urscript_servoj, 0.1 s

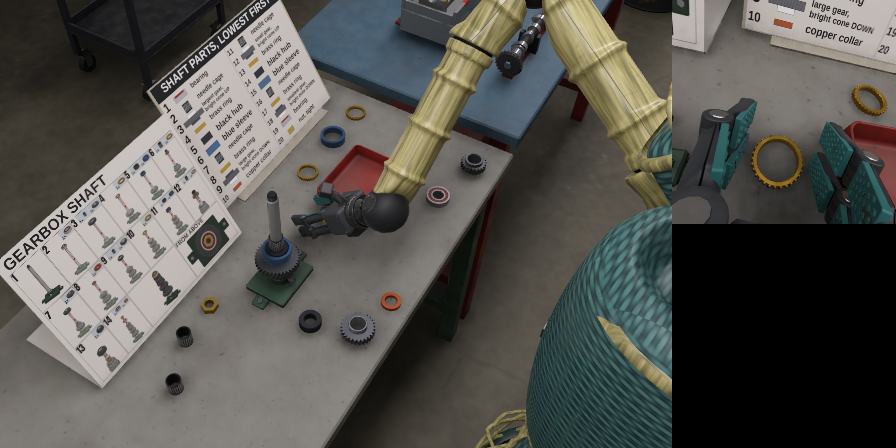R joints 123 16 43 124 41 61 128, 728 3 32, 77 1 -64, 1 -100 0, 59. Torso joints 501. Base. Camera 48 746 1223, 41 -49 -77, -77 -64 0
servoj([2.1429, 0.2733, 0.7468, 2.1602, 0.7223, 1.0723, 2.2355])
rq_move(120)
set_torso([0.501])
set_base([0.000, 0.000, 0.0000])

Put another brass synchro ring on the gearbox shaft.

servoj([2.1424, 0.2742, 0.7465, 2.1599, 0.7216, 1.0716, 2.2353])
rq_move(181)
set_base([0.000, 0.000, 0.0001])
